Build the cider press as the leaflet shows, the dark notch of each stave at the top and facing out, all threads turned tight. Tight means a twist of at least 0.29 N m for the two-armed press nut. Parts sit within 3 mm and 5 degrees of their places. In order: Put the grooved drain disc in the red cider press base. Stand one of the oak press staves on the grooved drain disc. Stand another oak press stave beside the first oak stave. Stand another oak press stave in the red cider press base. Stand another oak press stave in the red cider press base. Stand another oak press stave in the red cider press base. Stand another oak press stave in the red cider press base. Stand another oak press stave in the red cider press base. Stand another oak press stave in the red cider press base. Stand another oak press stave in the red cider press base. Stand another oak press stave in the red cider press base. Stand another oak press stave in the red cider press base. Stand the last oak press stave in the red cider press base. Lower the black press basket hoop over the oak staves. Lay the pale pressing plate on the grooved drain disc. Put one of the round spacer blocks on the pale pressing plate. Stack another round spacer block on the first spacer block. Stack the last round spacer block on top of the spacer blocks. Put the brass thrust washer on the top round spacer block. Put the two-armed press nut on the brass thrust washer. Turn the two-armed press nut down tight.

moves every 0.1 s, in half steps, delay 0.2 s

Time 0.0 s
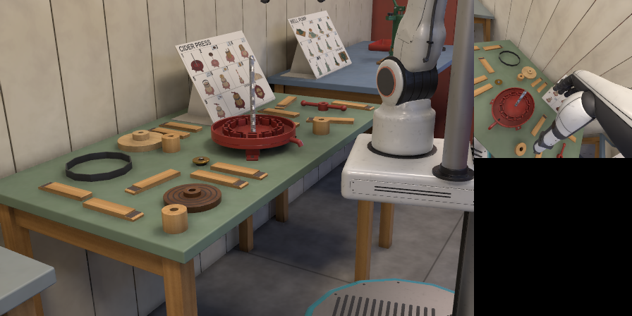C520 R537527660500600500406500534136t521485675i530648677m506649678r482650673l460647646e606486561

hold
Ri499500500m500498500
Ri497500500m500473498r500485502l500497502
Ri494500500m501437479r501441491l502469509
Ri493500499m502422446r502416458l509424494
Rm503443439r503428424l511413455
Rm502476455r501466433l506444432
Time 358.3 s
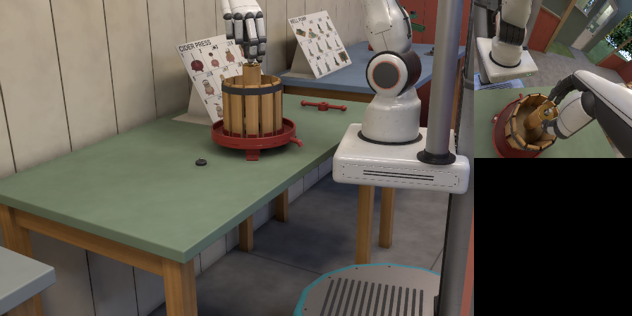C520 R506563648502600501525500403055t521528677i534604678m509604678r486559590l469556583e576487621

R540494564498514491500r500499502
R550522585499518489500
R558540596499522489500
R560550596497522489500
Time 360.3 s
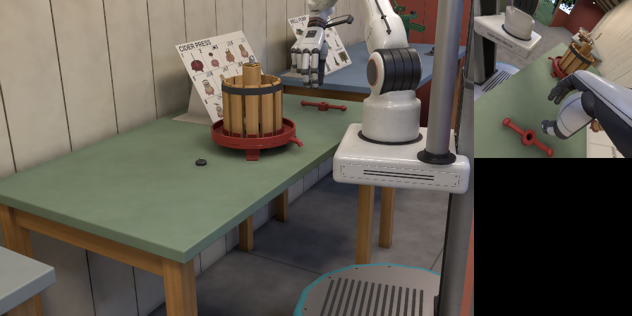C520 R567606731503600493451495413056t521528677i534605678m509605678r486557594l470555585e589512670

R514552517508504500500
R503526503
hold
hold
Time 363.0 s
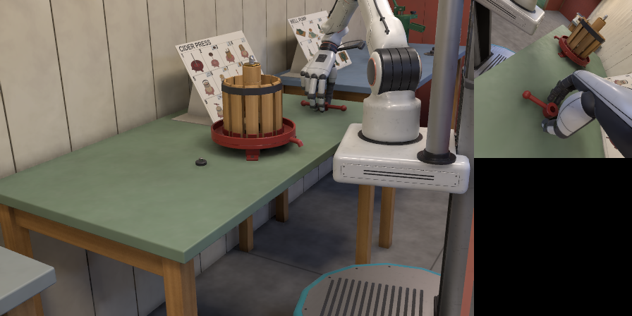C520 R574628741500600500443500418046t522532677i534598679m509600678r486557594l470555585e593520678

Rt500498500i500494500m500495500
Ri500499500m500499500
Rt501510497i499495499m500497498r500500498l500501499
Rt501522495i498492497m500493497r500500496l501500496
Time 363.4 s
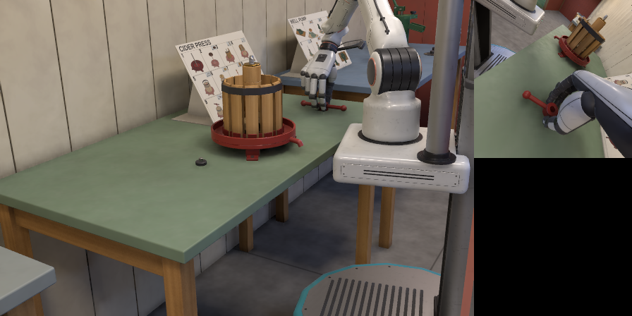C520 R574628741500600500443500418031t521537677i534589679m509590678r486557594l470555585e593520678

Rt502528492i498488496m500489495r500500496
Ri498487496r500500496l501501496
Rm500488496r500500496l501501496
Rr500500496
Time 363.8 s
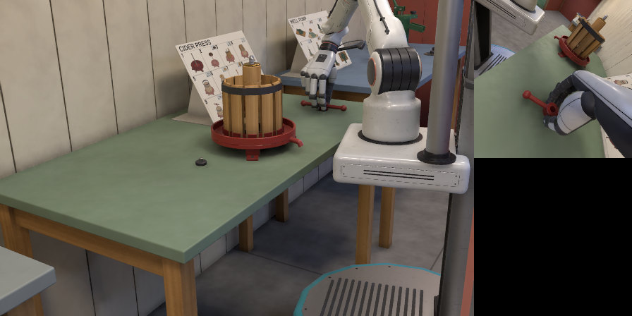C520 R574628741500600500443500418028t521540676i534589678m509589677r486557590l470555581e593520678

Rr500501496l500501497
Rm499488495r499501496l500501497
R499496498
R501482498t502526493r499501496l500501497
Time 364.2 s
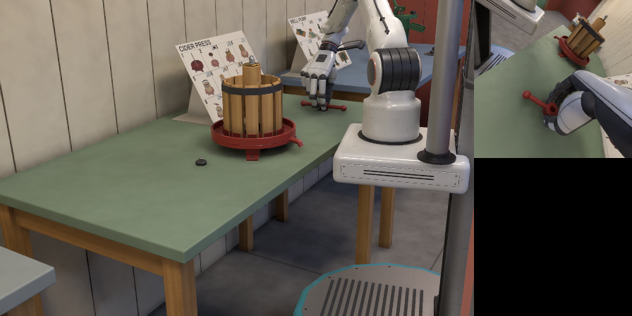C520 R574628741500600500443500418028t521540676i534588678m509589678r486558585l470557577e593520678

R499460498
R492436491498498499500
R483418479497496497500r500502498l500501498
R466416459495492494500
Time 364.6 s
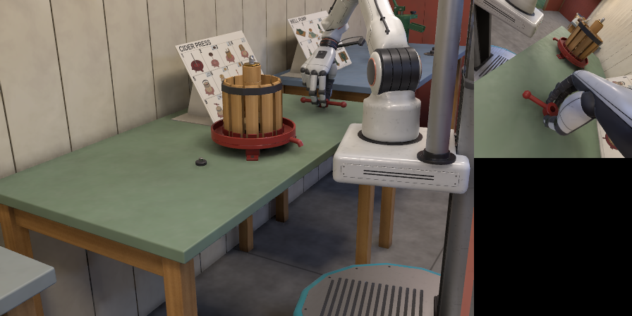C520 R574625741500600500443500418027t521540677i534589678m509589678r486558581l469558574e593519677

R449416439492486493500
R440422426490484493500
R437428423492486491500
R437434421492486491500
